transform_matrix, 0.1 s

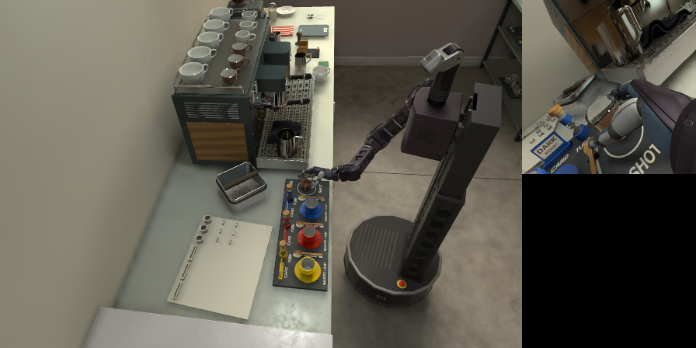R 458 221 21, 54 80 -26, 83 -55 0, 76, tips 12 -5 105, 17 83 105, 4 84 106, -10 84 102, -23 82 88. Base. Camera 139 1193 1208, 33 -59 -74, -91 -41 -8
matrix: 0.138 0.833 0.536 0.458 0.217 -0.554 0.804 0.221 0.966 0.005 -0.257 0.021; gripper: 0.076; thumb: 0.012 -0.005 0.105; index: 0.017 0.083 0.105; middle: 0.004 0.084 0.106; ring: -0.010 0.084 0.102; little: -0.023 0.082 0.088
base: 0.000 0.000 0.000

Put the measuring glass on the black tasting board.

matrix: 0.138 0.833 0.536 0.456 0.217 -0.554 0.804 0.218 0.966 0.005 -0.257 0.021; index: 0.017 0.084 0.106; little: -0.023 0.083 0.088
